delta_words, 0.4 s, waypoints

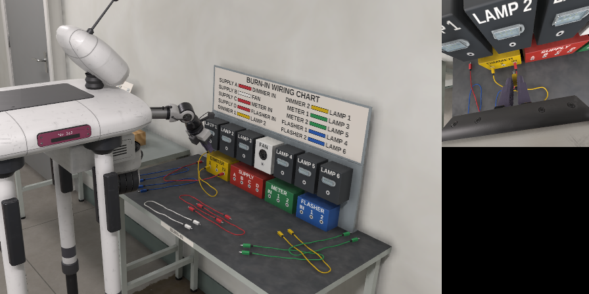R -23 748 1958, 43 82 39, 67 0 -74, 10. Camera 922, 1 35 94, 100 -4 0

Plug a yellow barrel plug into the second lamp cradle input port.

R right 25 away 20 tipaway 0 close 10
